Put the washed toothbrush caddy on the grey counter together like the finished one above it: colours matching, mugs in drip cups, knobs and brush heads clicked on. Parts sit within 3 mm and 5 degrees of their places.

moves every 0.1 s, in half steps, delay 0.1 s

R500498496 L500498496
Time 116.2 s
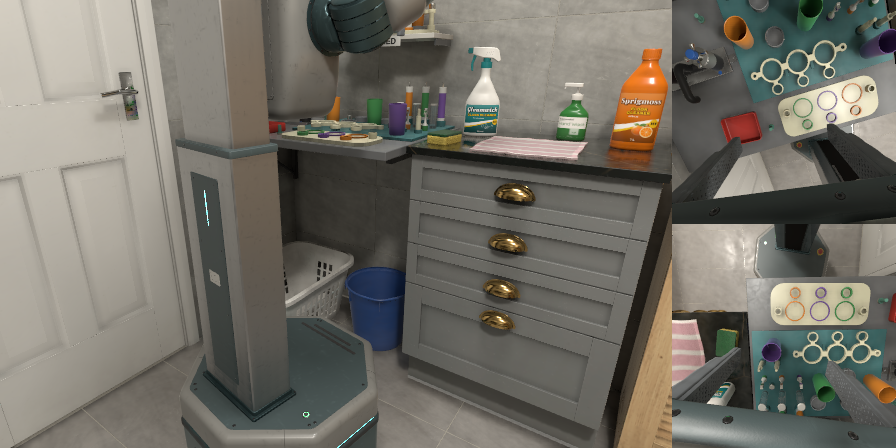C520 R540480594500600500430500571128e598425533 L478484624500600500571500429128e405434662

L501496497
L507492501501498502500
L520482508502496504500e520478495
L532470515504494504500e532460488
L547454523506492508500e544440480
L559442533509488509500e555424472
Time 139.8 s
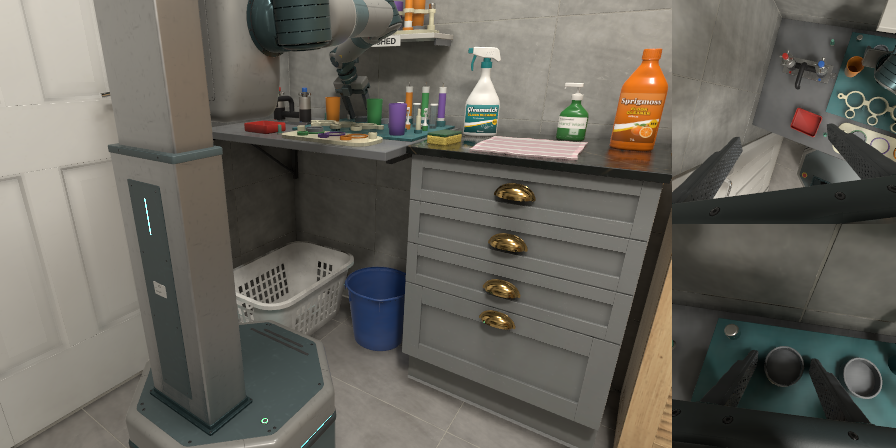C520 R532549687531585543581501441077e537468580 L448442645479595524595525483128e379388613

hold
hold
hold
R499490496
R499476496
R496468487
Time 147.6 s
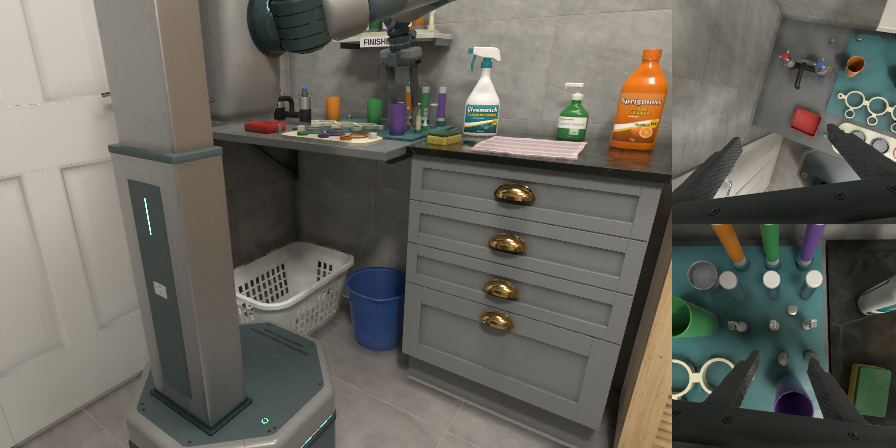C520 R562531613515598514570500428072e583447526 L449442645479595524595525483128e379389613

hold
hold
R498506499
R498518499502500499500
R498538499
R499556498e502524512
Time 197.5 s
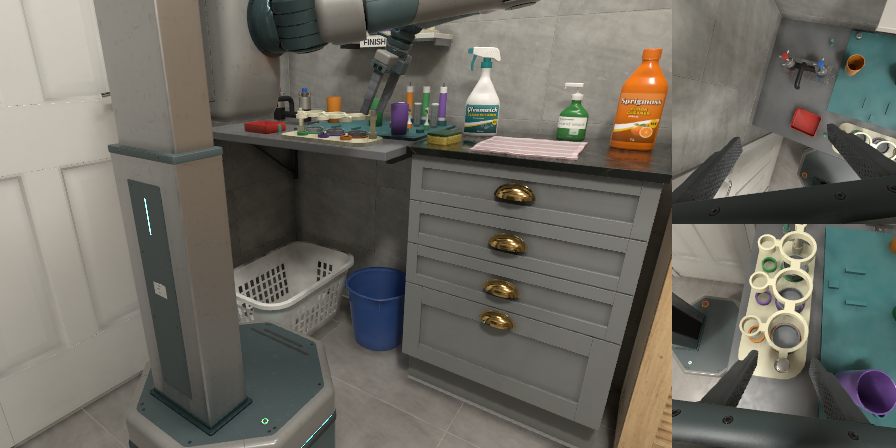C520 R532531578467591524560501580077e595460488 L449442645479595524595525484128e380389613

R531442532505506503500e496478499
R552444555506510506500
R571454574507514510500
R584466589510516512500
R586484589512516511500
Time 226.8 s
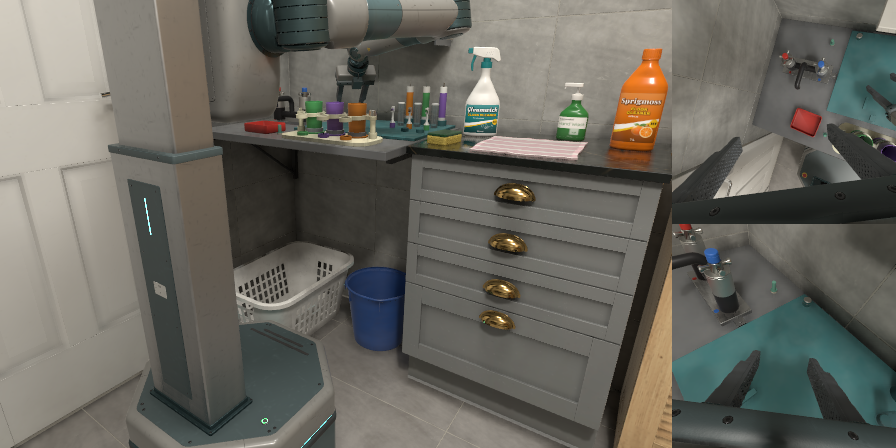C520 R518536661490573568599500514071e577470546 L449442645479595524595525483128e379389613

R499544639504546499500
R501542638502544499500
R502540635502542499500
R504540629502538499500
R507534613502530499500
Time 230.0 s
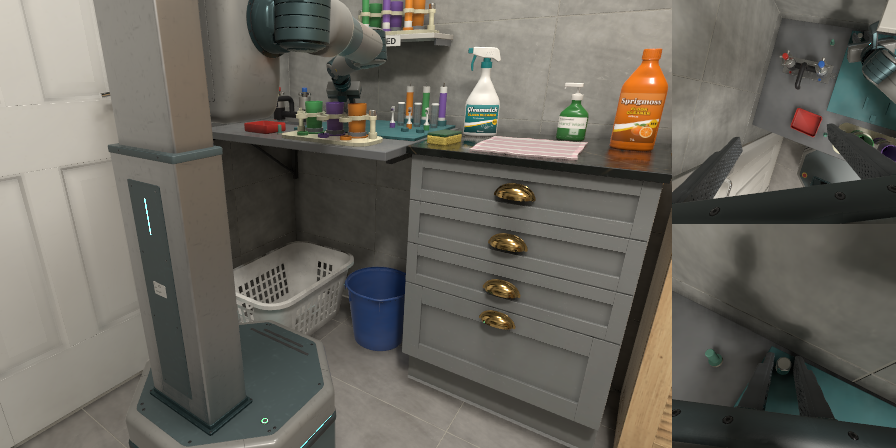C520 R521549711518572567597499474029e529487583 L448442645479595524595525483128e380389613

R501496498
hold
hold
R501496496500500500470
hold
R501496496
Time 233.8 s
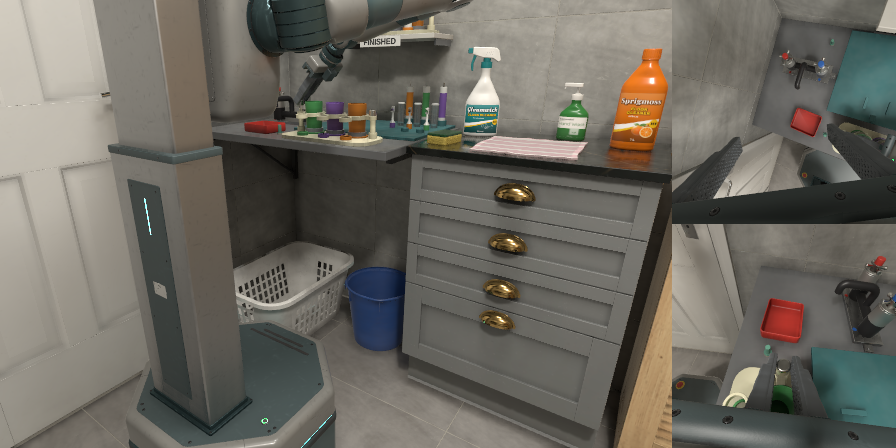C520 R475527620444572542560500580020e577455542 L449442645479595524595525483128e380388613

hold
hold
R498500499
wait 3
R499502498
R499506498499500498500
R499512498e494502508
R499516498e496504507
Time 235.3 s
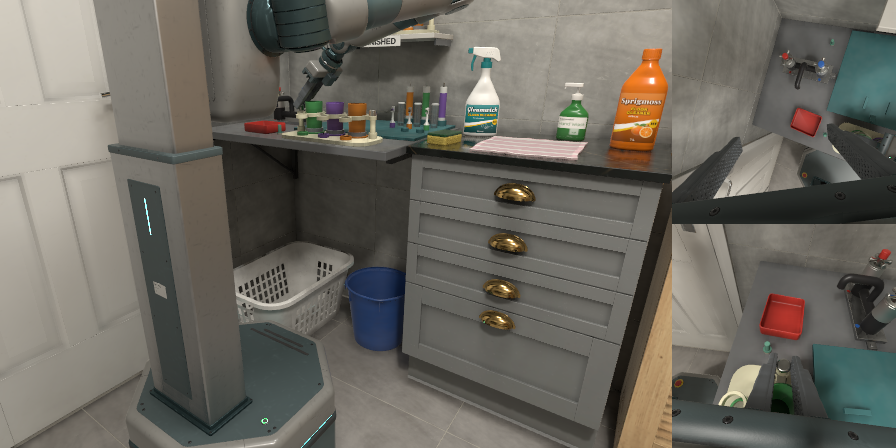C520 R475532620445572542560500580020e576456543 L449442645479595524595525483128e379388613

R499530496
hold
hold
hold
hold
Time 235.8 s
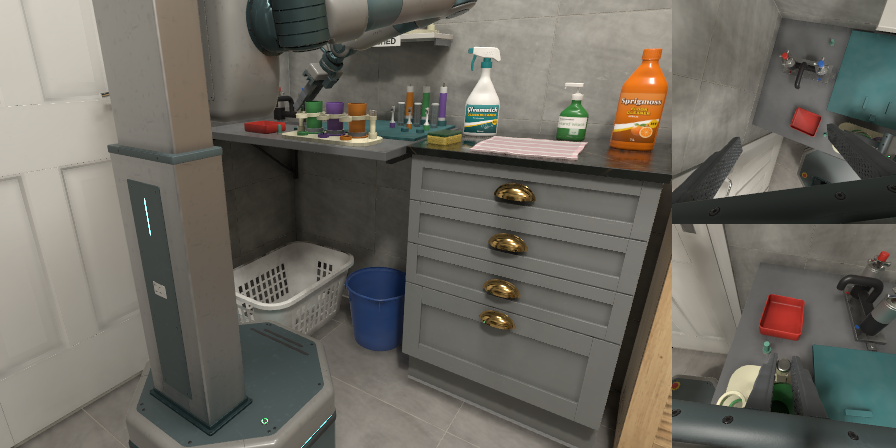C520 R475532620444571543560499580020e577458543 L449442644479595524595525484128e380388613

hold
R501506496
R499490496
R499486496e494478502
Re494480502
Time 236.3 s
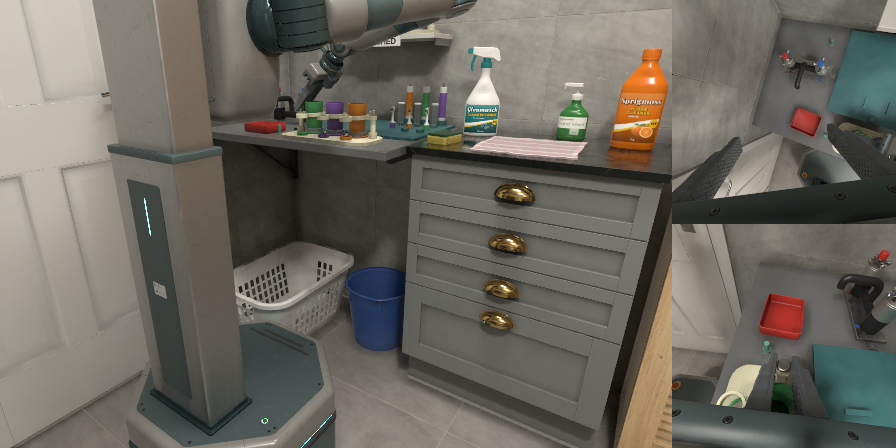C520 R475532620444571543560499580020e577458543 L449442645479595524595525484128e380388613

hold
R499492496
hold
hold
hold
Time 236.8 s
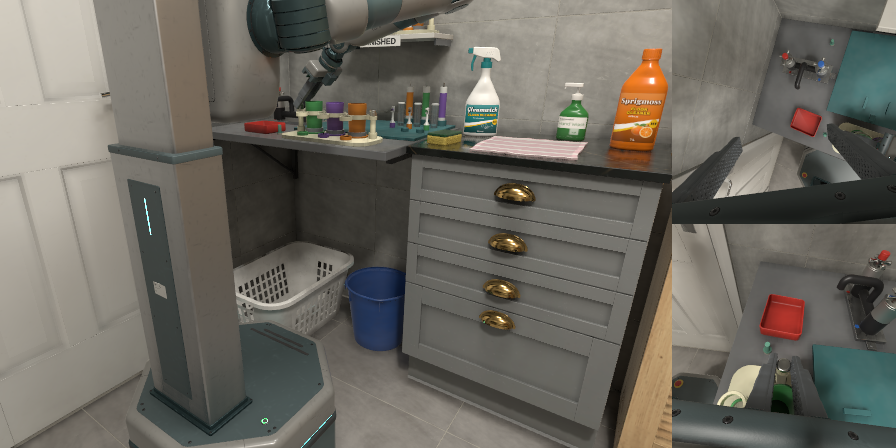C520 R475531620445572542560500580020e576456543 L449442645479595524595525483128e380389612

hold
R499504496
R499510496498500501500
hold
R499506498
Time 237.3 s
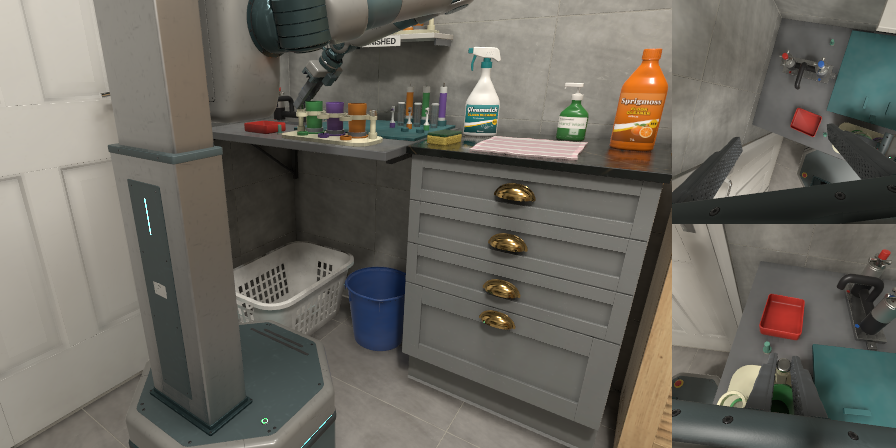C520 R475532620445572542560500580020e576456543 L449442645479595524595525483128e380389612

hold
hold
hold
R499498498500500500518
hold
hold
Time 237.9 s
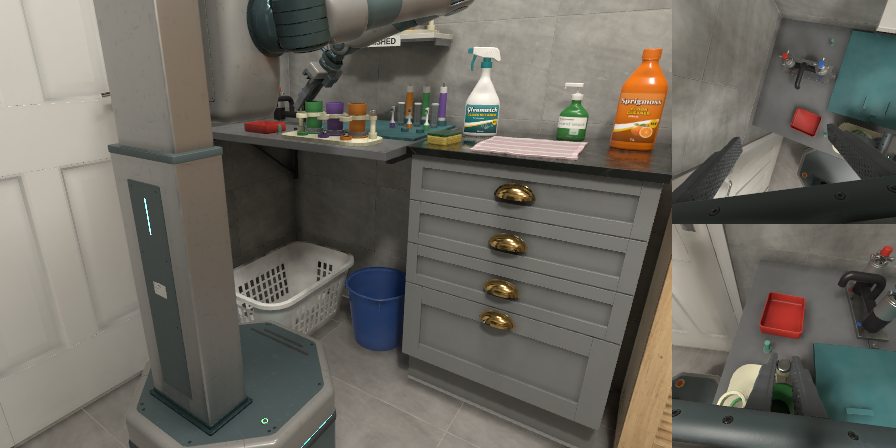C520 R475532620445572541560501580035e576457543 L449442645479595524595525483128e380389612

hold
R499490496
R499470496502500499500
R506454500504502501500
R523446506505506503500
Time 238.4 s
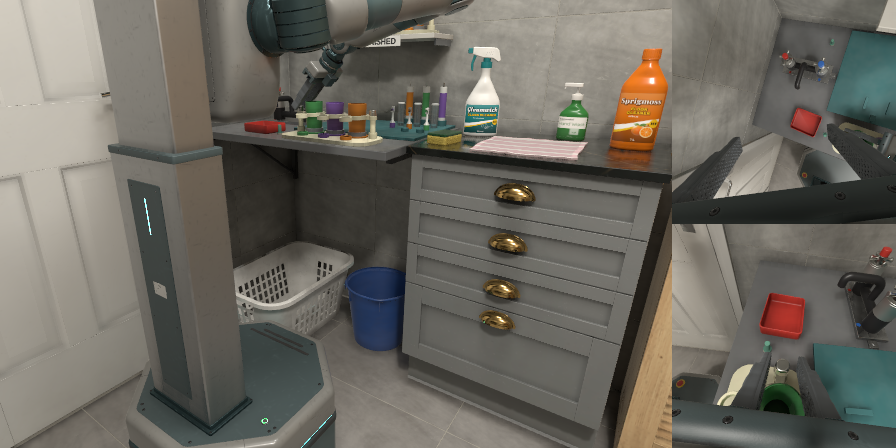C520 R475531620445572541560501580038e576456543 L449442645479595524595525483128e380389612

R551450516506514506500e526486454
R585458526509524510500e540500433
R617468533512532513500e548516418
R637480537515538516500e553536408
R648490538517540516500
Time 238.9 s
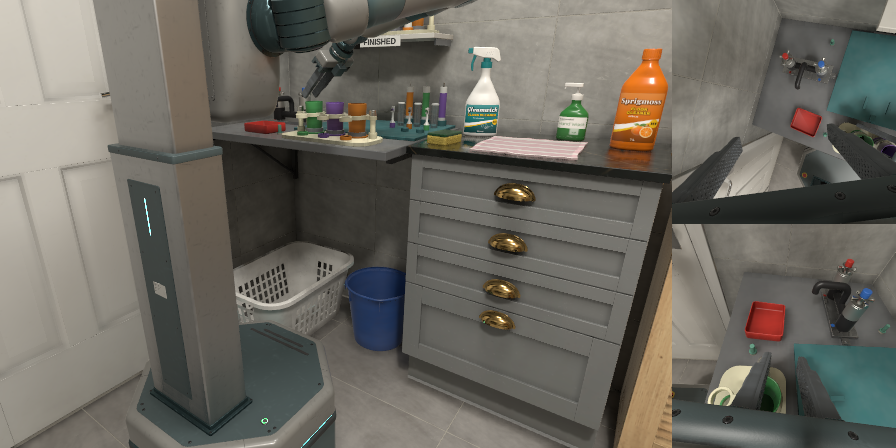C520 R489522625447567553570500571038e583455530 L448442645479595524595525483128e379388613

R652496537519540515500
R655502534521542513500
R657502533520542511500e538578413
R658504531520542511500e532582415
R659502528521542508500e525584423
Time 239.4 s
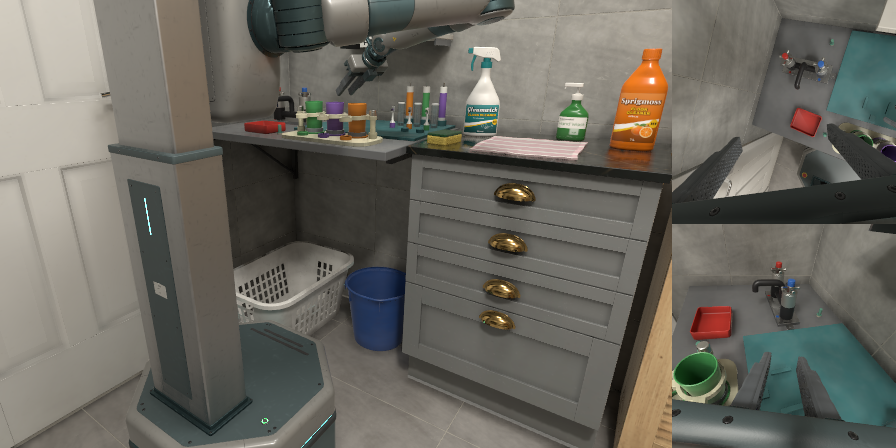C520 R519521633459554573587500549038e592469512 L449442645479595524595525483128e379389612

R659502527521542508500e518590430 Le507500504
R661502526523542506500e513592433
R660502524523542506500
R663502525522542504500
R661502526522542504500
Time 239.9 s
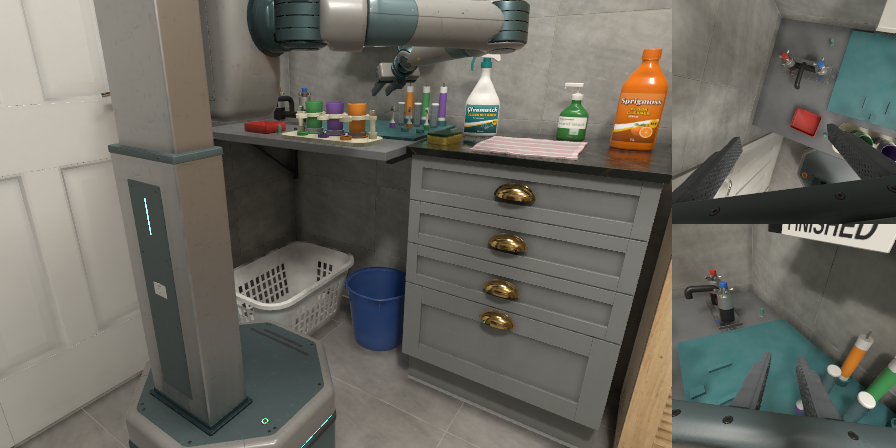C520 R547522638477542588597500526038e595482501 L449442645479595524595525483128e379388613

R660502530521542502500
R651502535521538502500
R638504539519534500500e476606511
R607506542516528499500
R572508545510520499500
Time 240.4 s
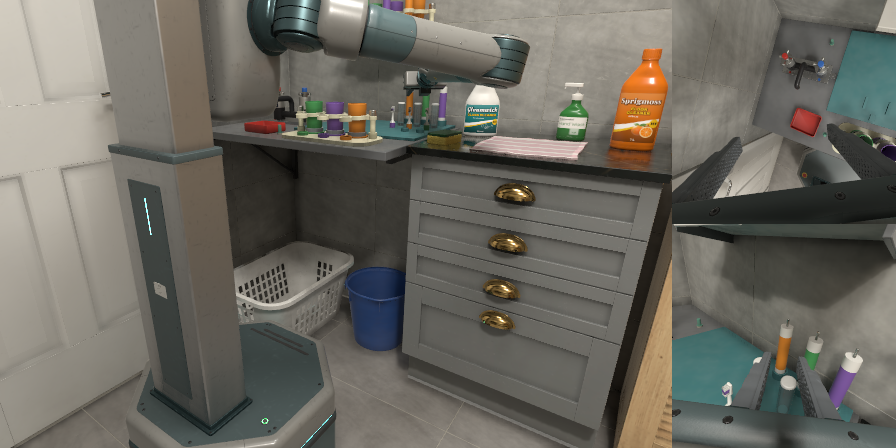C520 R578523645500529596600500500038e593500496 L449442645479595524595525483128e379388613

R540506540e480552537
R515502527504506499500e486532529
hold
hold
hold
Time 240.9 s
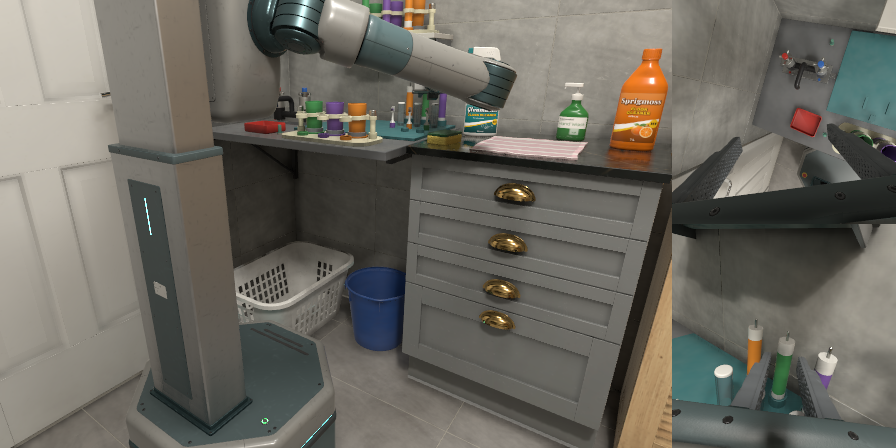C520 R588524652508524597600500491038e590510501 L449442645479595524595525483128e379388613

hold
hold
hold
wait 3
R499502517
R500506534
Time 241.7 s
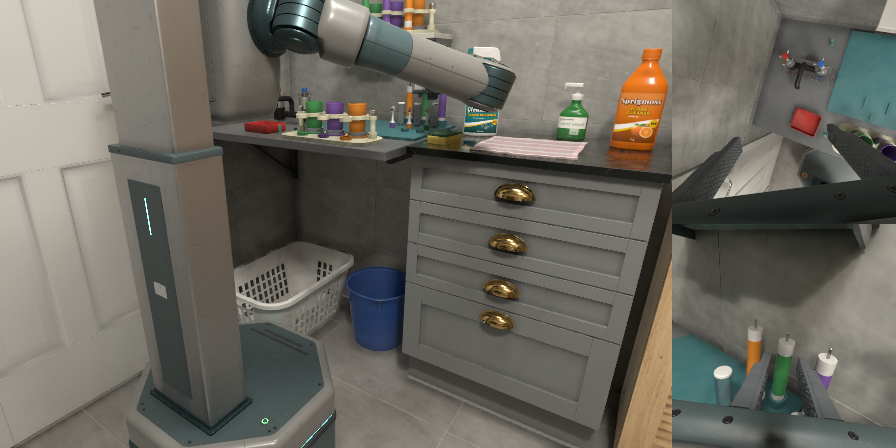C520 R588524652509524597600500491038e590511502 L449442645479595524595525484128e380388613

R502510547
R502510547
R502506533
hold
R499498504
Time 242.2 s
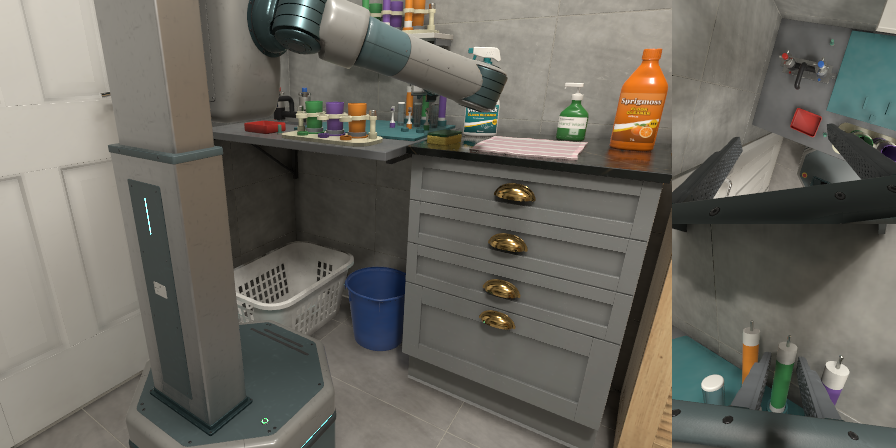C520 R589526660509524597600500491038e588511509 L449442645479595524595525483128e380388613

hold
hold
hold
R498498501500500500481
hold
hold
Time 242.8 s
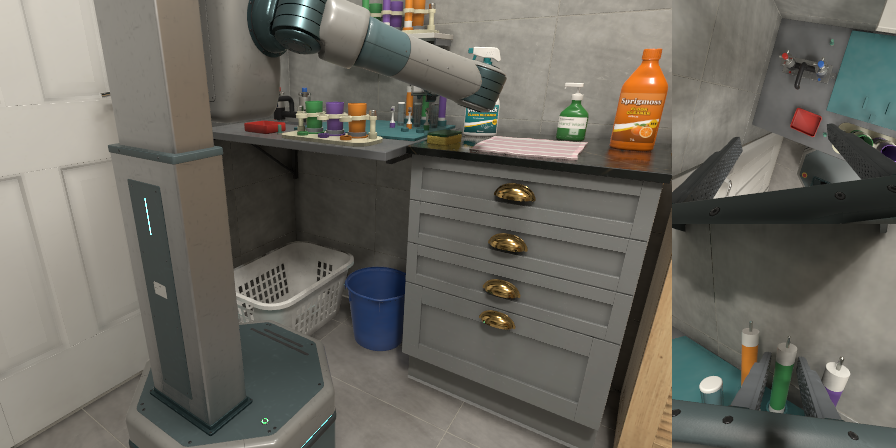C520 R589526660509524597600500491033e587512510 L449442645479595524595525483128e379388613

hold
R498494499
R498484499
R498468499
R498456499
R497450497
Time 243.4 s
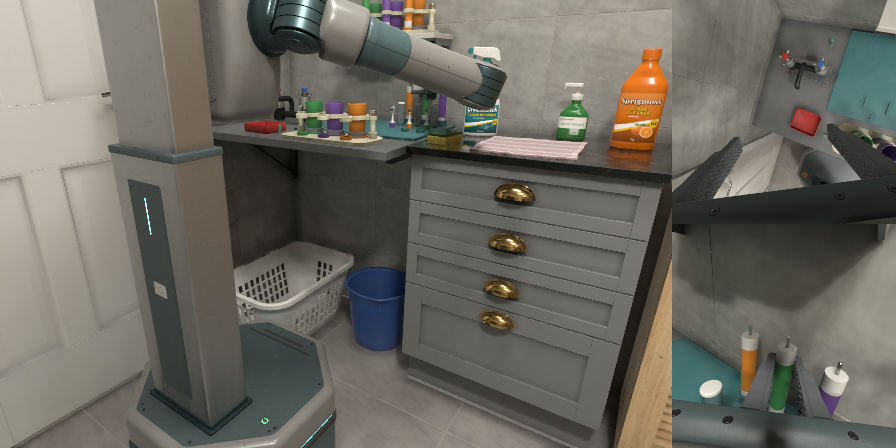C520 R589524660509524597600500491024e588511510 L449442645479595524595525483128e379388613

R492446494502498499500
R486444488506496500500e508476493
R469436480510492499500e509482483
R451426471515488500500e510486472
R432424462516482499500e512484465
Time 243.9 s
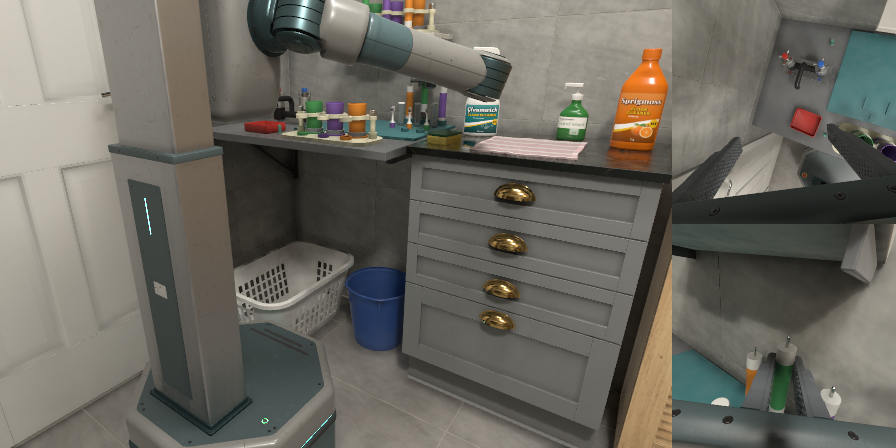C520 R586514659506521598600500493024e590506509 L449442645479595524595525483128e379388613

R417428454515478500500
R401444445510474499500
R386462437504472501500
R374482430500468500500e513470454
R363496427498466501500e512470459
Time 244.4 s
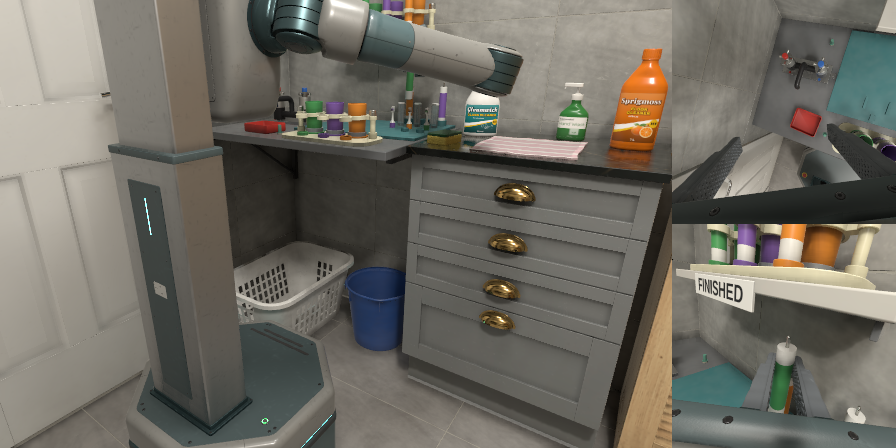C520 R569502649492514599600500509024e592503500 L449442645479595524595525484128e379388613

R356504427498466501500e510476464
R352510426498466501500e508480470
R350508427498466499500e506478479
R349506425498464499500e506476486
R349500425498464499500e506466494
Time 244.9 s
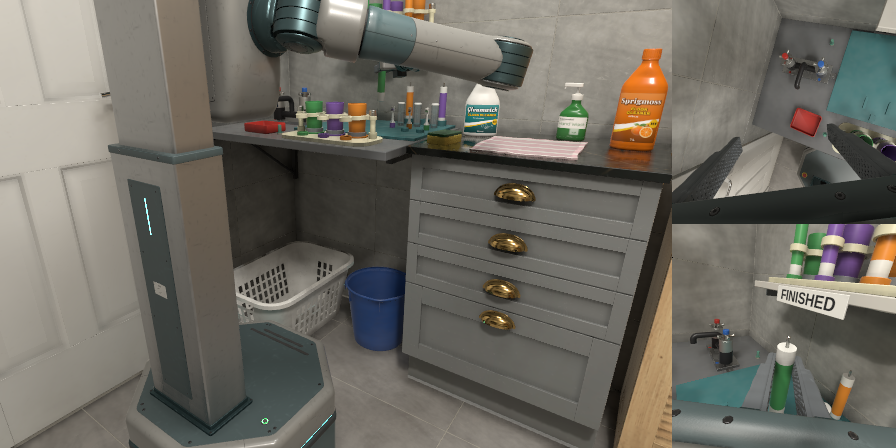C520 R541503634470515594595500530024e594499493 L449442645479595524595525484128e380388613

R351492422498462499500e508454500
R354480421495462497500
R356472419495460497500
R357468416494460495500
R357468414494460495500
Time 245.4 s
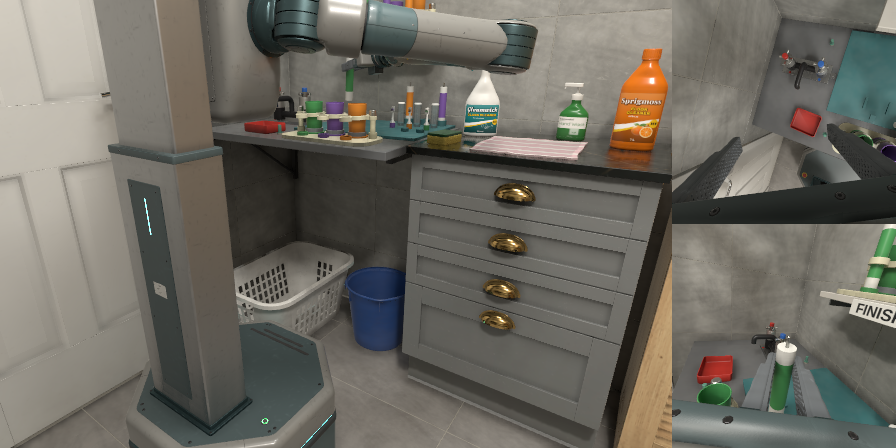C520 R513501619448518584585500553024e595491492 L449442645479595524595525484128e380389613

R359476416494460495500e501412537
R363484421494462495500
R376498431494464495500
R391510446495468497500
R412526464497474497500
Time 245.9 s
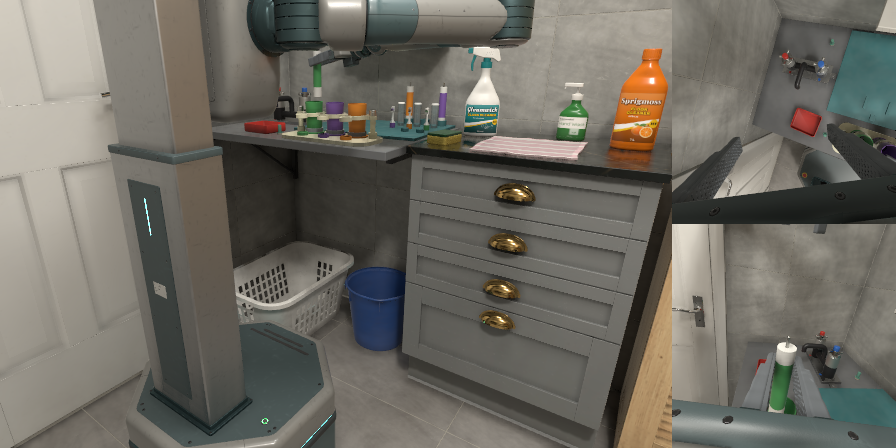C520 R485498603428523565567500574024e595476501 L449442645479595524595525484128e380388613

R431540479498480499500
R453550489499486498500
R471548494
R486534496
R493518498
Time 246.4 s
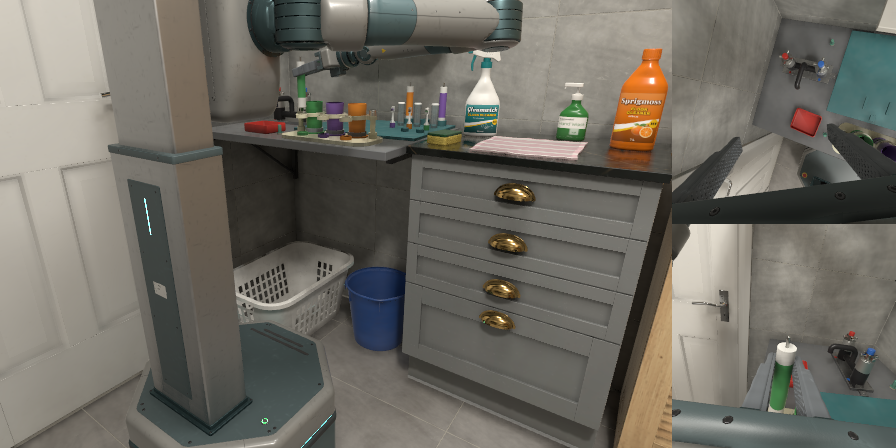C520 R476506601422524558560500580024e594479508 L449442645479595524595525483128e380388613

hold
hold
hold
R498504499
R497508497
R497514497498500501500
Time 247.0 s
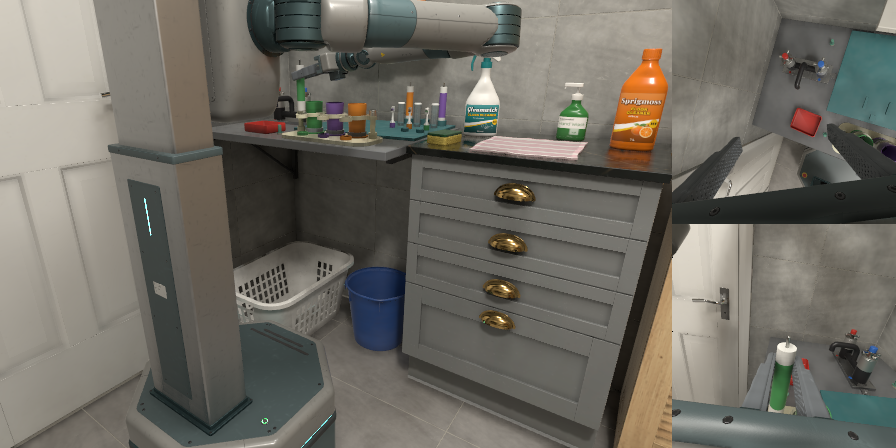C520 R476507601422524558560500580024e593482508 L449442645479595524595525483128e380388613

R497522497
R499546498e498528501
R500568500500500500500e496544501
R500574500e496550499
R498568499e496548499
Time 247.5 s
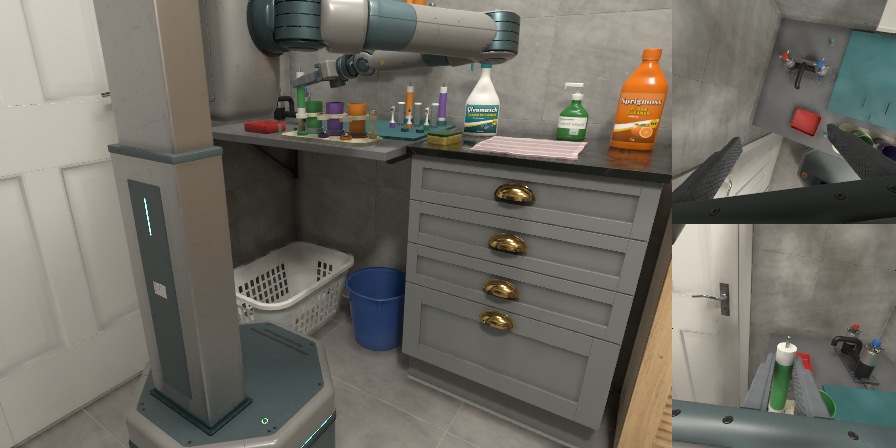C520 R476514601422524558560501580024e593487508 L449442645479595524595525484128e380388613

R498550499e498534499
R497534497e496522501
R498524499
R498520499
R498514499
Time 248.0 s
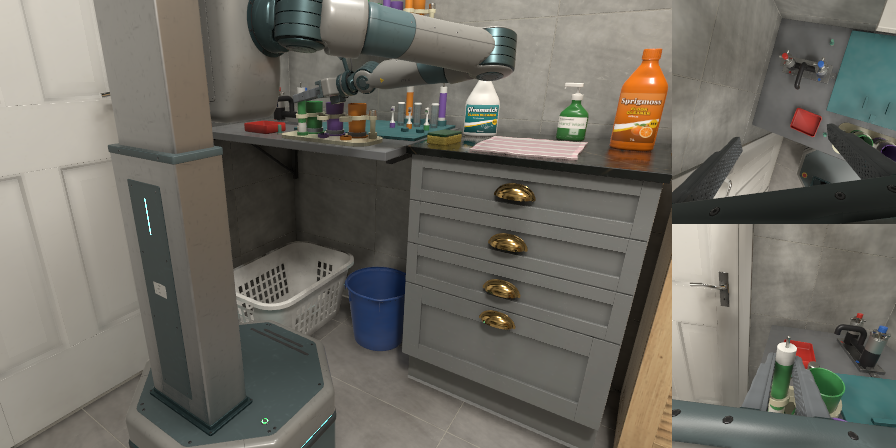C520 R476524601422524558560501580024e592494508 L449442645479595524595525483128e380388613

hold
hold
hold
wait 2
R499500498500500500510
R499500498500500500509
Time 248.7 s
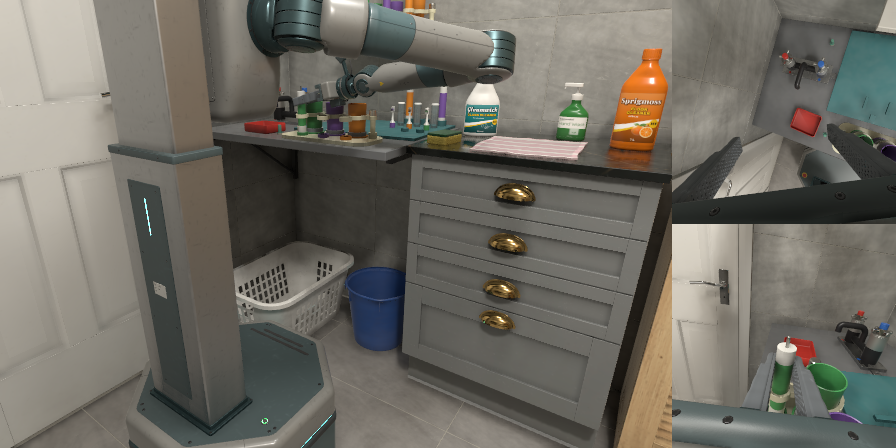C520 R476526601422524558560501580024e592496508 L449442645479595524595525483128e380388613

hold
R498498499
R506494492
R521490481
R541484469502502499500
R558478463500504500500
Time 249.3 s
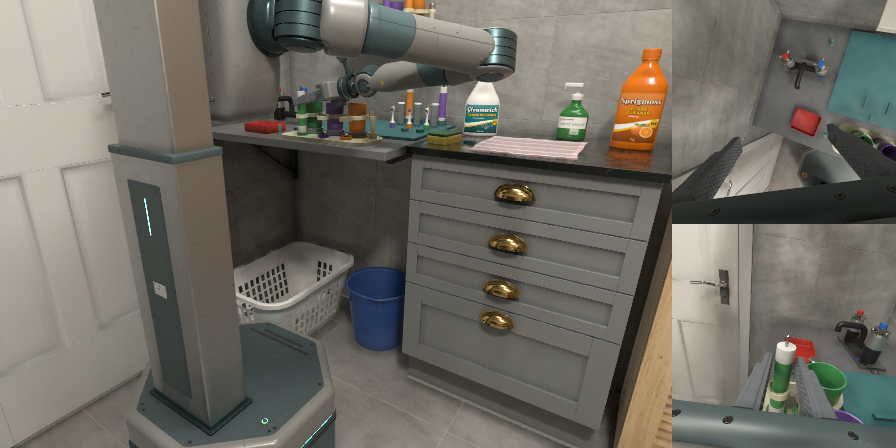C520 R477526600422524558560501580033e593494507 L449442645479595524595525483128e380388613

R577472470500510500500
R597466489499522498500
R616468510497532497500
R631474531497542497500
R639482543497548497500e496552411
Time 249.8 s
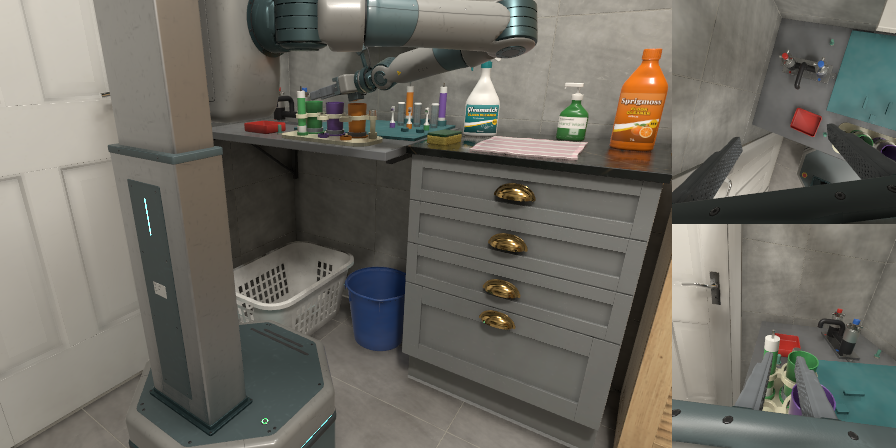C520 R493521596428525565567500574033e596482491 L449442645479595524595525483128e380389613

R644490552497550497500e493572423
R647494555497552497500e489572443
R645498556495554497500e490566459
R645500558495554497500
R643498557495554497500
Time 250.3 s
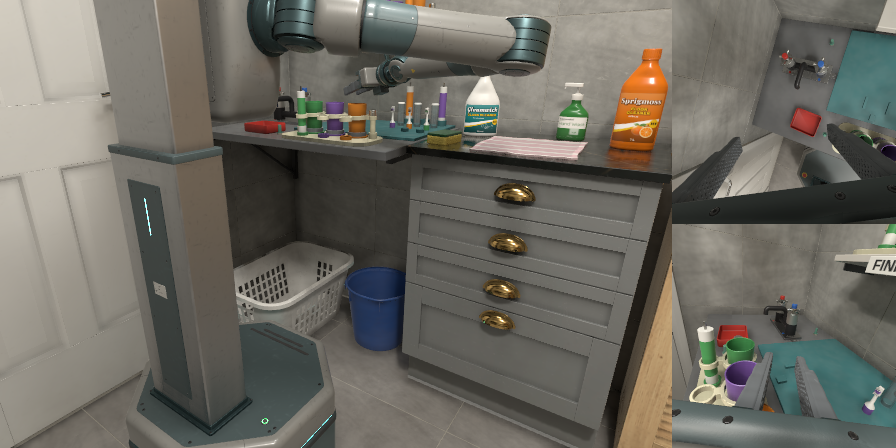C520 R524519607456529585589500545033e595494476 L449442645479595524595525484128e380388613

R645498558495554497500
R643500557495554497500e495540516
R643500557496554499500e495532531
R640500555496554499500e496528541
R642500555496554499500e496526547
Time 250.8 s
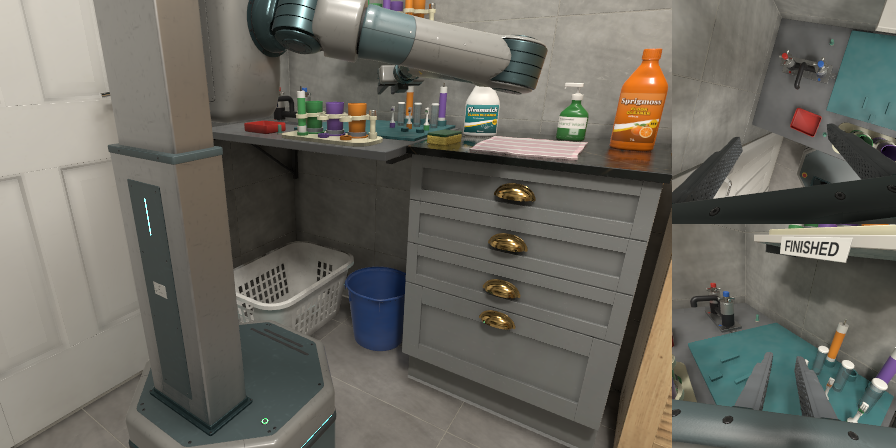C520 R552519619489533594599500511033e594501479 L449442645479595524595525483128e380388613

R642502555496552499500e494526556
R643502557496552499500e493524567
R642504559496552499500e492522578
R636506563496550499500e490522585
R628508563496546499500e488518590
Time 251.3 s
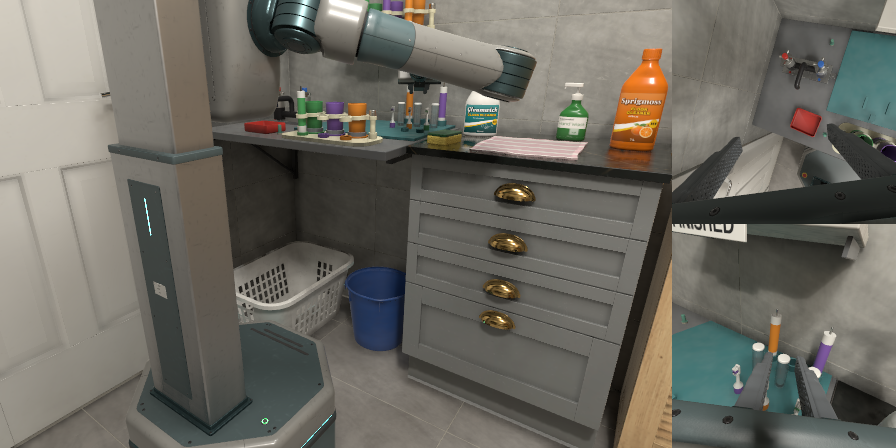C520 R578520629519536592598500480033e593505487 L449442645479595524595525483128e380388613

R605512562496536501500e486518584
R576514556498524499500e487512573
R545514543
R519508528499506498500
hold
